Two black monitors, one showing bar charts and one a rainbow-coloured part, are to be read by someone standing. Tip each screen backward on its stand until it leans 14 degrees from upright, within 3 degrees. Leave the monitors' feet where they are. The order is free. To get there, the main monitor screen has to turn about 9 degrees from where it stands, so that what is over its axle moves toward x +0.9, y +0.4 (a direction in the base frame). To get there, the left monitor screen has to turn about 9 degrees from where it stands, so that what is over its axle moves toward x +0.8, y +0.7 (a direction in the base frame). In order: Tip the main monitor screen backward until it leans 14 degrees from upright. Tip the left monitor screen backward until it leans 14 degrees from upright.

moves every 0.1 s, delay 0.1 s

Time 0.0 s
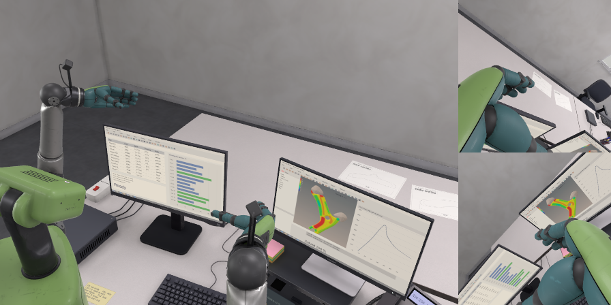C533 R510657427449521584586523546096t515488623i521606624m504606625r487607622l472604602e504706318 L422652556595524479483484403096t515512623i521394624m504394625r487393622l472396602e349719540

hold
Rt507504501i500503499m500501500
Rt537527501i501509496m500509499r500504499
Rt557557487i503525486m500522495r499513495l497504497
Rt549581466i505530479m500538483r497528485l494509493
Rt509585453i504527478m500534480r496530480l490516486
Rt485559465i503515485m501521484l491516485
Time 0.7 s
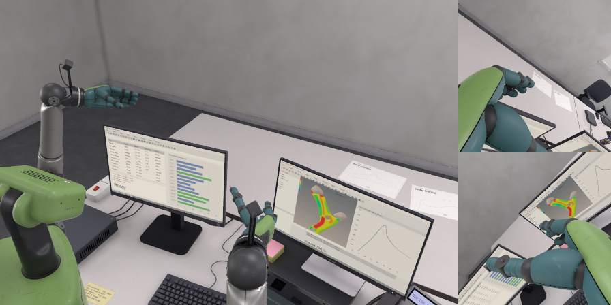C533 R510657427449520584586523546081t566527618i523622616m504624622r487616618l470606602e504706318 L422652556595524479483484403096t515512623i521394624m504394625r487393622l472396602e349719540

Rt480530482m501509491r498510491l494510489
Rt490510493r499505495
Rt493504498l499503496
Rl499503497
Rt497501500 Le509502502
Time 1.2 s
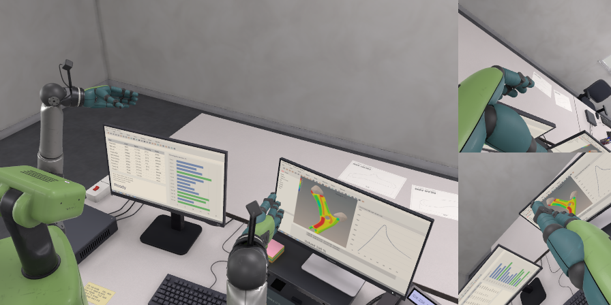C533 R510657427449520584586523546029t558603574i526640601m505653602r483645598l461620589e504706318 L422652556595524479483484403096t515512623i521394624m504394625r487393622l472396602e349719540

Rt499501500l499502497 Le515504504
Rl500502497 Le516504504
Rl500500499 Le516503504
Le516503503
R501507502499499498500t501500500 L508503496502501501500
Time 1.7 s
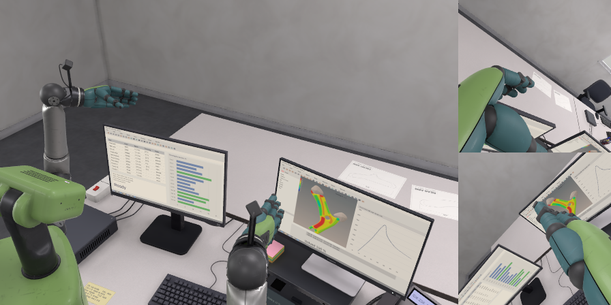C533 R510657427449521584586523546028t556604574i527640601m505654602r483645597l460623584e504706318 L422652556595524479483484403096t515512623i521394624m504394625r487393622l472396602e356721542

R502517505497499496500 L517506491505502502500
R504528509494498494500t499500500 L528510486508503504500
R505537513492497492500t497501500i500503496 L538513481511504505500e496499499
R506543515492497491500 L543515479512505505500
R506544514492497490500t499501500 L544516478512505505500e499494501
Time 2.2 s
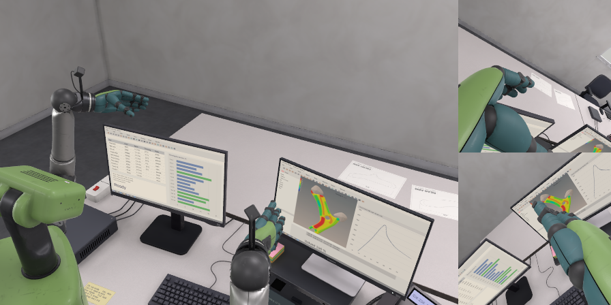C533 R511669430449532580586520547028t556604574i526640601m505654602r483645597l460622585e504709319 L433656550592532479479494402096t515512623i521394624m504394625r487393622l472396602e358722542

R506542514492497491500t501500500 L543516478512505505500e502490502
R506542515491497491500 L543515477512505506500e500483503
R506543515491497490500t501500500 L544515477512505506500e504480504
R506543515491497490500t501499500 L544516478512505505500e520489506
R506543516492497490500t499500500 L545515479512505505500
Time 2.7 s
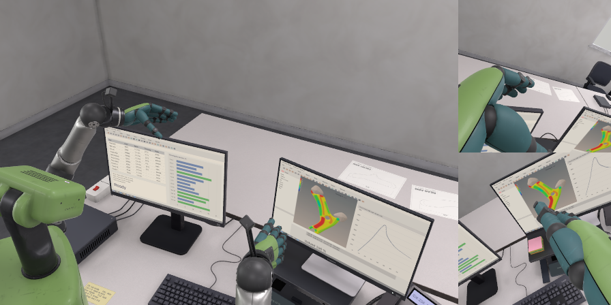C533 R515693438452553570586512550028t556604574i526640601m505654602r483645597l460622585e505715322 L457666537586547479470514406096t515512623i521394624m504394625r487393622l472396602e358715543

R507543516492497490500t497501500 L545515478513505505500
R507542516492497491500t494502500 L544515477513505505500
R507543516491497491500t498501500 L544516477512505505500
R507541516491497490500t502499500 L544515479512504505500
R507542517491497490500 L545516478513504505500
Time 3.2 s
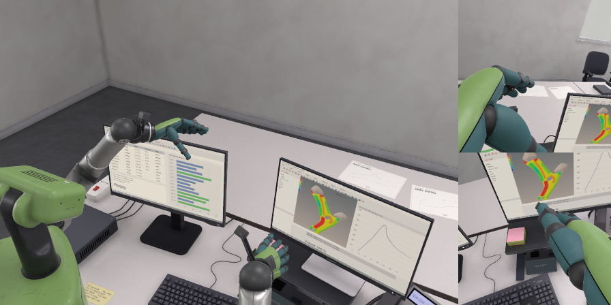C533 R519717446458571557584506554027t552605574i526640601m505654602r483645597l460622585e506720329 L480675526579559484459531414096t515512623i521394624m504394625r487393622l472396602e382716545

R508541517492497490500e503507515 L544516479512505505500
R507541517492497490500e503507516 L544516479512505505500
R508541517492497490500e502509519 L544516479512505505500
R509543518492497490500e502510521 L545516478512505506500
R510541519492497490500 L545516480512504506500
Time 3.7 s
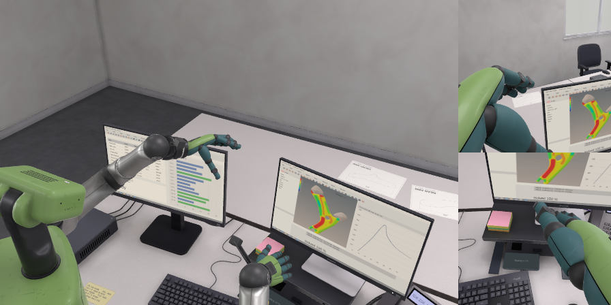C533 R524741455470586542581500559028t555604574i526640601m505654602r483645597l460622585e508725338 L504684514571570492447545428096t515512623i521394624m504394625r487393622l472396602e405717540

R510541520492497490500 L545515480512504505500
R511540520492498491500 L544516480512505505500
R512540521492498490500 L545517480512505505500
R514539522492497490500 L546517481512505505500e530493481
R515537523492497490500 L545516481512505505500
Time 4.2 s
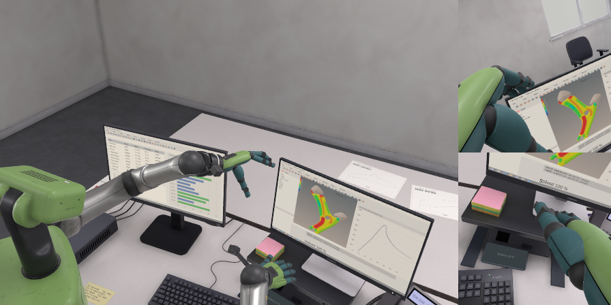C533 R531764465484595526577496564028t555604574i526640601m505654602r483645597l460622585e508731352 L529693503562578503436553445096t515512623i521394624m504394625r487393622l472396602e424716530

R517535524492497490500 L545516482512505505500
R519534526492497490500e496502538 L545517483512504505500
R521532528492497490500 L547517484512504505500
R523527529493497491500 L547517487511505504500
R523523528495499494500 L543516490508504503500e523491473
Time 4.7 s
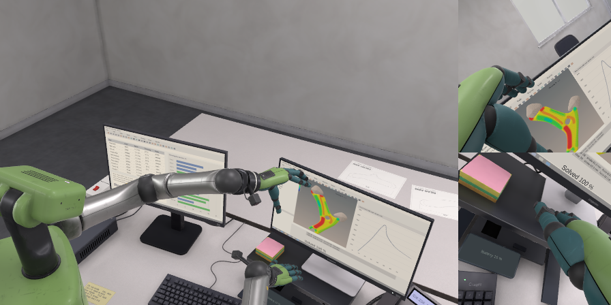C533 R541783477500600509572494569028t555604574i526640601m505654602r483645597l460622585e506733372 L553702494555582517426557464096t515512623i521394624m504394625r487393622l472396602e441712517

R523518525498500497500 L538514496e519489477
R519512519 L529510501e514493482
R514507514 L521507505e509497487
R508503508 L510504505
L503501503
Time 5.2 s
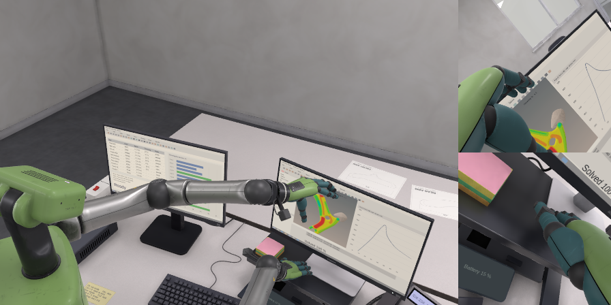C533 R552792489505600504570494571028t555604574i526640601m505654602r483645597l460622585e500733392 L571709492553582521423557471096t515512623i521394624m504394625r487393622l472396602e450707505

hold
hold
R503510507 L503501504
R506521511 L506501508
R504528508 L506501511
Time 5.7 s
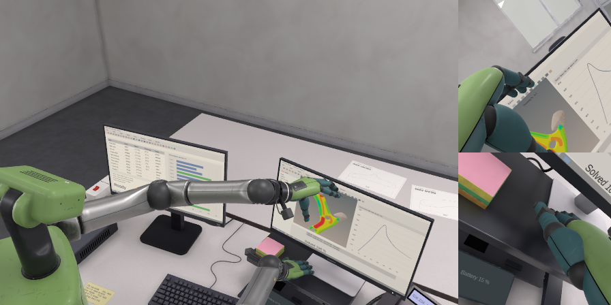C533 R554794490505600505570493571028t555604574i526640601m505654602r483645597l460622585e499733395 L573709493553582521423557471096t515512623i521394624m504394625r487393622l472396602e450707504

R502530502 L506501510
R500535499 L506501509
R500541498m500496505 L508503510
R498537495i501501498m500494509r500493509 L508503509
R495530490i501497504m501490514r501490514 L508503508
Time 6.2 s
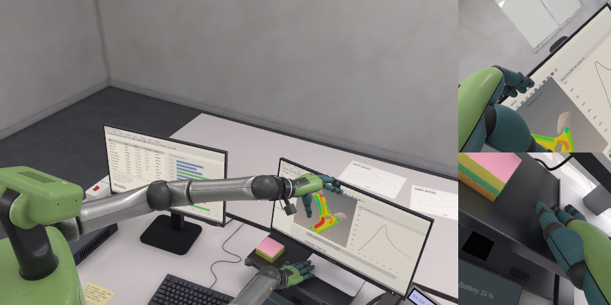C533 R557805495514598513568481571036t555604574i525647593m503663587r481653586l459623584e491738404 L576709497553582521423557471096t515512623i521394624m504394625r487393622l472396602e452707503

R492524488i503496505m503488517r503488516l501501500 L509504510
Ri504495506m504486519r504486518 L509503510
Rt501500500i504494507m505485521r506485520l503499502 L508503509
Ri505493507m506483523r506483521l504500500 L507503508
Rt500500501i505493508m506481524r507482522 L507503509
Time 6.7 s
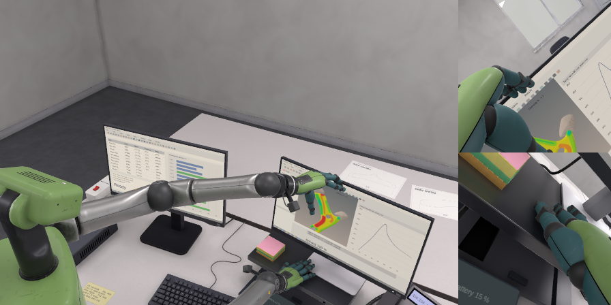C533 R559807496521597515563475573037t555604574i523649590m499664586r478653585l457624584e489739406 L578709500554582521424558471096t515512623i521394624m504394625r489396622l472396602e453705501

Ri506492508m507479526r508481523l505499502 L508504510r498496499
R489519487i506491510m508478527r509479524l506499502 L508504511r497493498
Ri507489511m508476528r509478524l506499502 L508505512r496490498
Rt501500500i507490510m509475529r509477525 L507506513499499501500
Ri506491510m509473529l505500501 L507507513r495486497
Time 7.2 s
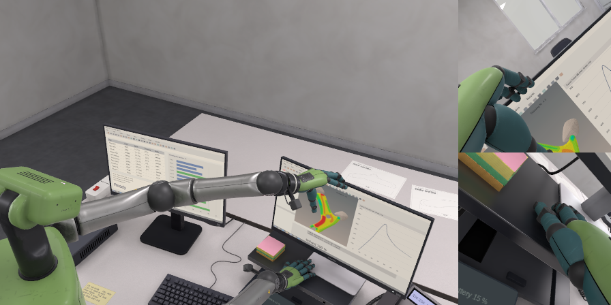C533 R559806496521597514564475573035t555604575i526646592m502662589r480652588l459622586e488739407 L580708501555581521424559472096t515512623i521394624m504396626r490404623l472396602e454704499

Rt501500500i505491510m508472529r508476524 L507507513m500496500r495483496
Rm508471529r508475524l504501499 L507507513r494482496
Rt499500500i504491510m508469530r508474525l504501499 Lm499495499r494480495
Rm507468530r507473525l503502497 Lm499494499r493478494
Ri503491509m507468530r507472525 Lr492476493
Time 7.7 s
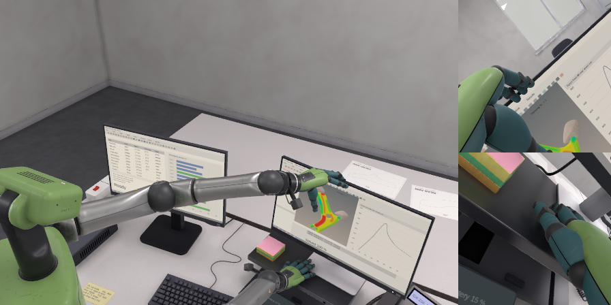C533 R560806496521597515564475572034t556604575i528644595m504661592r482650590l461620588e488738407 L580708502555581522425559471096t515512623i521394624m504396626r490404623l472396602e454704498

Ri503493508r507471526l503503497 L505507511m499494499r492475493
Rr507470526l503504496 Lr492475492
Ri502493508r507470526l502505495 Lr492474491
Ri502492509r507469526 Lr492473490
Ri501492509l502506494 Lm500499500r492472489
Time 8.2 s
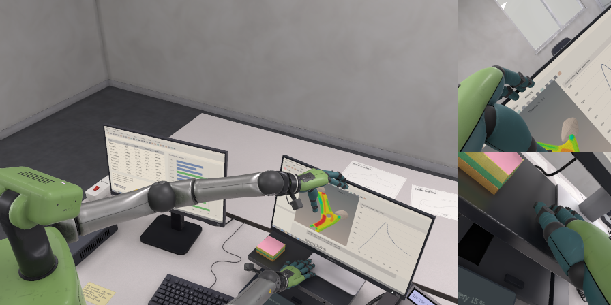C533 R560805496521597516564475572033t555604575i528644596m504660593r482649592l461620588e489738406 L581708502555581521424559471096t515512623i521394624m503390625r488399623l472396602e454704498

Rr507468526l502506493 Lm501503500
Ri501492508m507469528l502506494 Lr493474488
Lr493474488
Ri501492508r506469526l501507492 Lm500501501r493473487
Ri500492508m507468528l501506493
Rl501507492 Lr493473487
Rm508468528 Lr493473487
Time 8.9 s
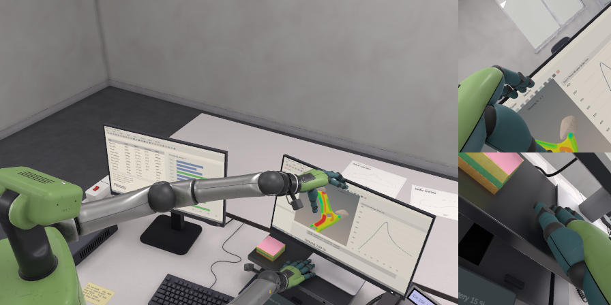C533 R560805496521597516564474572033t555604575i528644597m504660593r482649592l461620589e489739406 L581709502554581521424558471096t515512623i521394624m504393625r487395623l472396602e454704498

Rr507469526l502508491 Lr494473486
Rl501509489
L506502510r494473486
Rl501509488 L507501512
Rm509468529 L508500514
Rm509468529l501510487 L508500514r494473487
Rl501510486 L507501512
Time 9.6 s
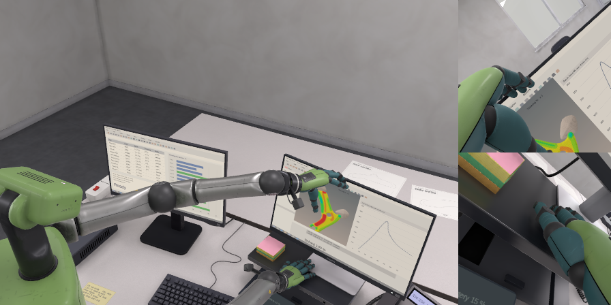C533 R560805496521596516564474572033t555604575i527644596m503660593r481649592l460620589e489739406 L581709503554582521424558470096t515512623i521394624m504393626r487394622l472396602e455703497

Ri500491509m510468529r508468527l501510486
Rl501510485 Lr495473486
Ri501490510 Lr495474486
Rl501510484
R486520486 L502500507
R486510486 L493498502r495474487
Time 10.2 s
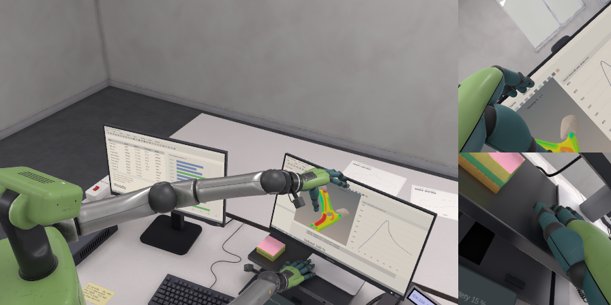C533 R560806496521596516564474572034t555604575i527644595m503660592r481650591l460621588e489739406 L582709504554582521424558470096t515512623i521394624m504393626r487393621l472396602e455703496

R486496485i501489511m511468529r508468527l502510485 L479495500
R486480485m510469527l500503494e517484487 L462492501498498501500r496488493e476507539
R485473483i499498502m506469524l498497504e519483482 L453491499497496502500t500496501i500504501m500505499r503521510l500503502e472506540
R481477477i499507493m503474517r503480512l498496505e521489470 L453491503496495502500t500490501i500510501m500510499r505533512l500507504e473505534
R476481472495499504500i499505496m500482510r496511493e520496460 L456492507496495502500t500487501i500512501m500512500r504530508l500509504e476504528
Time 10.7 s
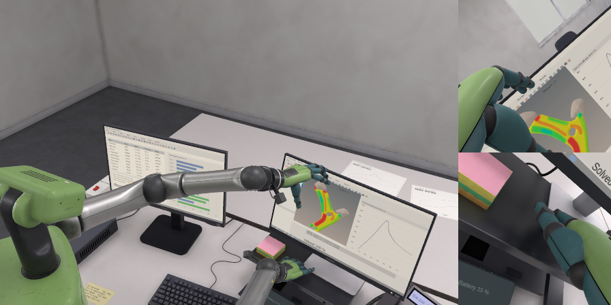C533 R554795492509599509571487570015t555604575i527635605m514631620r489620617l461626582e498735395 L565706505552583521425556465096t515510624i521397625m504397625r485382617l472397603e446706511

R473480470501499499500i500507493m495517489r494524483l499500500e518501450 L455491509496494502500t500487500i500512500m500513500r502518502l501509504e476501526
R471479468507499494500m491528481r494523482l499501499e514506443 L453491512496494503500t500488500i500511500m500513500r500513501l501508503
R471477468511499491500m492525481 L452491514495494503500t500490500i500511500m500512500r500513500l500509502
R470474468512499490500m495512489r498504495l500501499 L451490517495493503500t500492500i500510500m500511500r500512500l500508501
R471471470512499489500 L451490518495493503500t500493500i500504500m500505500r500505500l500506500
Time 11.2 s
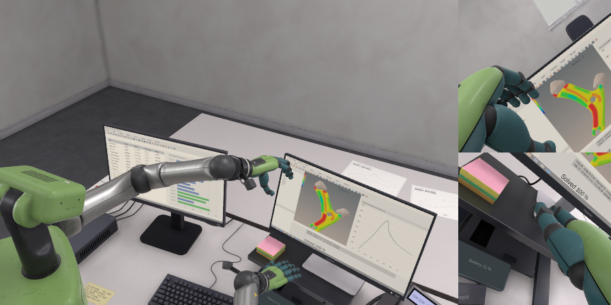C533 R539783476519596519568473569028t556604575i527643597m506651605r483644599l460624584e505737368 L540701511547586520428551453058t515490624i521417626m504417625r487415621l473413609e432708526

R473469470513500489500 L450490519495493503500t500498500i500504500m500504500r500505500l500505500
R476470473512500490500m499500499e494507461 L451490520496493503500t500497500i500502500
R480473478510499491500 L453491521496493503500t500495500i500505500m500502500l500502500
R485478483508499493500 L452491522495493502500t499500500i500501500m500500501e466494517
R490484488505500495500 L452491522495493502500t499500500m500499500
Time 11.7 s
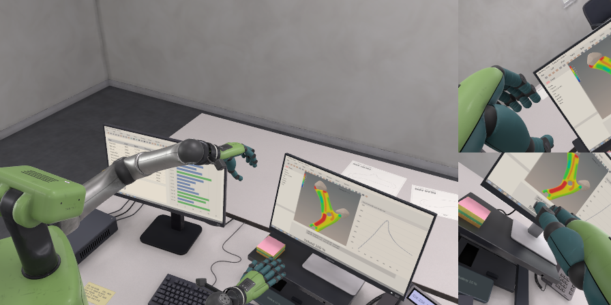C533 R527768463537585538559447561030t555604575i527643597m504653602r482645597l460624584e502743346 L515696522542589518433544440045t515483624i521424626m504423625r488421621l473419609e416707536

R494491493503500497500 L452490524495493503500t500501500
L454492524495493503500i500499500
L454492525495493503500
L455492526496494503500m500501500
L456492527496493502500e462494507
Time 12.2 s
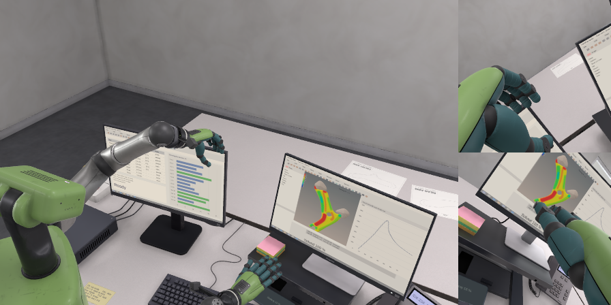C533 R525765461540582542557443559030t555604575i527643597m504653602r482645597l460624584e501744341 L489691535536592515440535428047t515484624i521423626m504422625r488421621l473420609e397705543

L456492528495493502500e461493505
L457492529495493502500
L458493530496493503500
L459494531496493502500
L460495532496494502500
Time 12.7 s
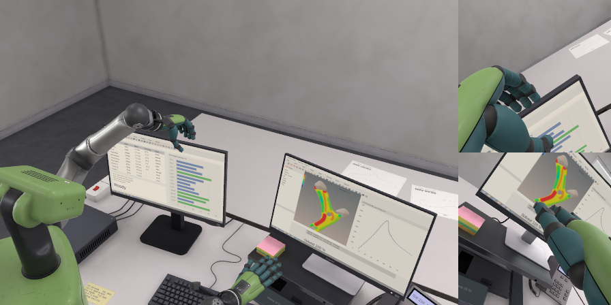C533 R525765461540582542557443559030t555604575i527643597m504653602r482645597l460624584e501744341 L465687551531594512449527418047t515484624i521422626m504423625r488421621l473420609e377703546

L461497535495494502500
L463498538495493502500
L468501541496493502500
L473505544496493502500
L483511541497495502500
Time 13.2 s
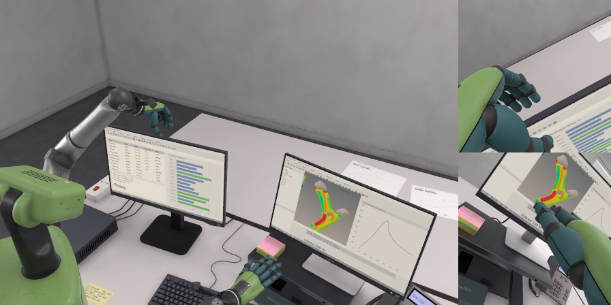C533 R525765461540582542557443559030t555604575i527643597m504653602r482645597l460624584e501744341 L446686571527596507458518411047t515484624i521422626m504423625r488421621l473420609e360702545

L493516536
L500517527
L503515518
L503509509
hold
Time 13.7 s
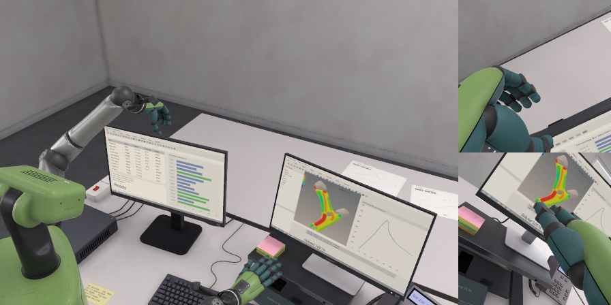C533 R525765461540582541557443559030t555604575i527643597m504653602r482645597l460624584e501744341 L443694586525597506461515409047t515484624i521422626m504423625r488421621l473420609e356703544

hold
hold
L500512499498500500500
L500525499496500501500
L499535499494500503500
L500539498493500503500
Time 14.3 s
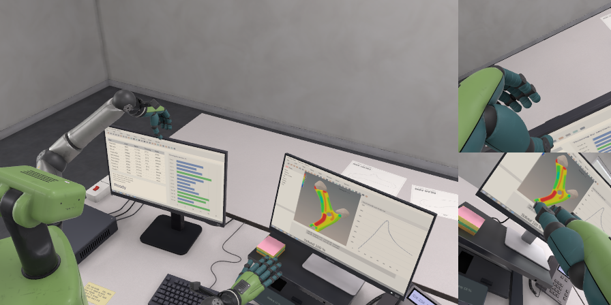C533 R525765461540582541557443559030t555604575i527643597m504653602r482645597l460624584e501744341 L443699586524597504461513409047t515484624i521422626m504423625r488421621l473420609e353703543

L499538499493500503500
L499534499493500503500
L500526499495500502500
L500520499497500501500
L499515499
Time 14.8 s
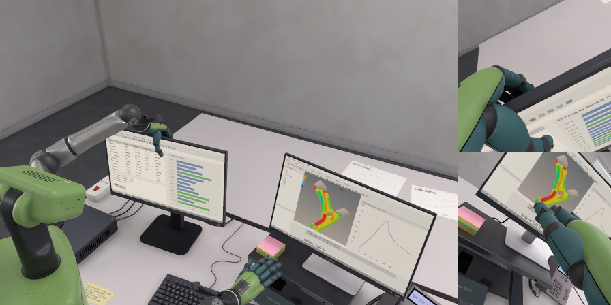C533 R525765461540582541557443559030t555604575i527643597m504653602r482645597l460624584e501744341 L443717585519598492461501408047t515484624i521422626m504423625r488421621l473420609e348704541

L499513499
L500513498t500495500i500506500m500505500r500505500l500505500
hold
Lt500495500i500506500m500505500r500505500l501505500
Lt500496500i500506500m500505500r500505500l501505500
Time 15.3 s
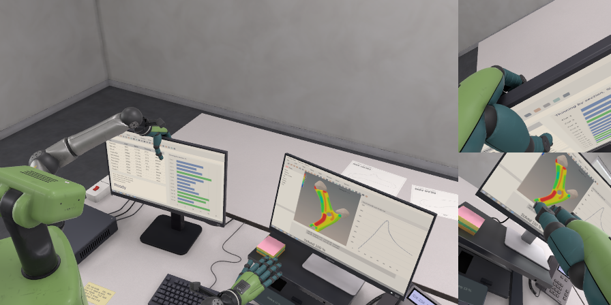C533 R525765461540582542557443559030t555604575i527643597m504653602r482645597l460624584e501744341 L442720585516598492460499408039t515481624i521427626m504426625r488425621l472424609e348704541

L501511499t500496500i500506500m500505500r500505500l501505500
Lt500496500i500506500m500505500r500505500l501505500
Lt500496500i500506500m500505500r500505500l501505500
Lt500495500i500506500m500505500r500505500l501505500
Lt500495500i500501499m500505500r500505500l501505500
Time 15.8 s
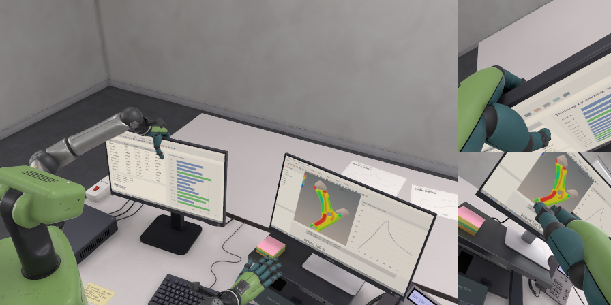C533 R525765461540582542557443559030t555604575i527643597m504653602r482645597l460624584e501744341 L442720585516598492460499409026t515475625i521435626m504434625r488433621l472432609e348704541

Lt500495500m499500500r500505500l501505500
Lt500499500i500503499m500501500r499500500l501505500
Lt501485495i500512497m500505498r500503499l501505500
Lt503469487i499520494m501510496r501505498l501502500
Lt505459479i499525490m501512495r501506498l501503499
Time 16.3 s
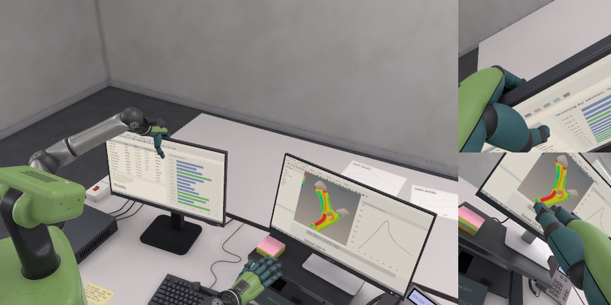C533 R525765461540582542557443559030t555604575i527643597m504653602r482645597l460624584e501744341 L442720585516598493460500408020t515471625i521437626m504436626r487436622l471438610e348704541

Ll501504499
Lm500512495l501503499
hold
Lt504459479i489522491l500503499
hold
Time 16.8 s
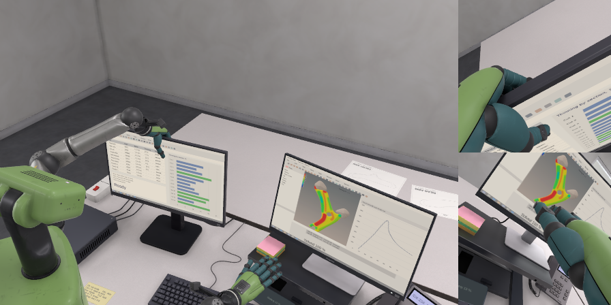C533 R525765461540582541557443559030t555604575i527643597m504653602r482645597l460624584e501744341 L442720585515599493461500408017t517470624i531439625m505438625r488437621l473439609e348704542

L502511499495500497500
L502513501490499500500i496525490
L502515503487499502500e511502504
L502517504486499503500
L503517505486499504500
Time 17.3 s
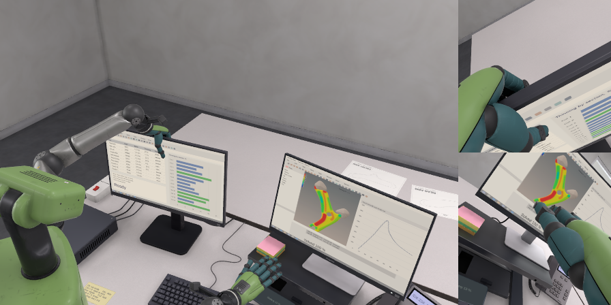C533 R525765461540582542557443559030t555604575i527643597m504653602r482645597l460624584e501744341 L443721585514598484460491409017t514471624i522439626m504438624r487438621l471440609e352705543

L503517507485499506500
L504518509484499507500
L504518509484500507500
L503518507484500507500
L503518505485500506500
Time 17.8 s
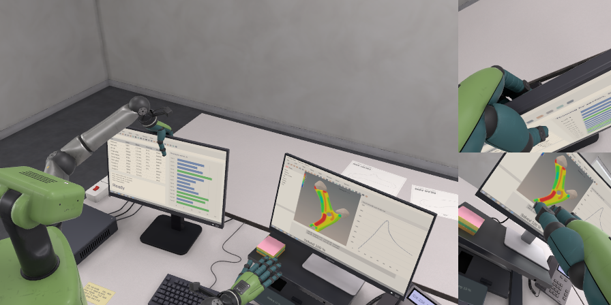C533 R525765461540582542557442559030t555604575i527643597m504653602r482645597l460624584e501744341 L444720587510595469461475411017t514471624i522439626m504438624r488438621l472440609e362706545

L502518503488500506500
L501518502489499505500
hold
L501518501
hold
L501512500492500504500t503477493i499512496m500506499r500502500l501501500
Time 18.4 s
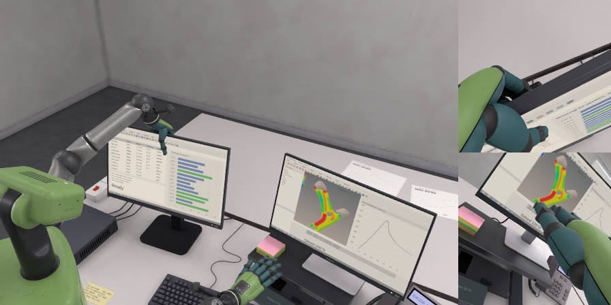C533 R525765461540582542557442559030t555604575i527643597m504653602r482645597l460624584e501744341 L444721589508593465462470412018t514471624i522439626m504438624r487438621l472440609e365706545

L500500499497500502500t500499500i500501500m500501500r500501500l500500501
L500494499500500500500t500501500i500499500m500499500r500499500l500499500
L500492499502499498500t500501500i500499500m500498500r500498500l500498500
L500490499503500498500t500501499i500498499m500498499r500498500l500498500
L500489500503500499500t500502500i500498500m500497500r500497500l500497500
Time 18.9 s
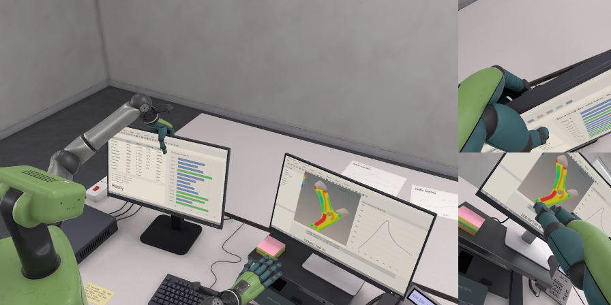C533 R525765461540582541557443559030t555604575i527643597m504653602r482645597l460624584e501744341 L445718589510595471462476411022t514473624i522437626m504436625r487436621l472438609e363706545

L501484502503500498500t501507500i499490500m500492501r500492500l500491500
L502476504505500498500t501511500i499487500m500486501r500488500l500488501
L502470505506500498500i499489499r500489500l500487500
L503466506506500497500m500495500r500494500l501491499
L502465507506500497500i500498500l501495499
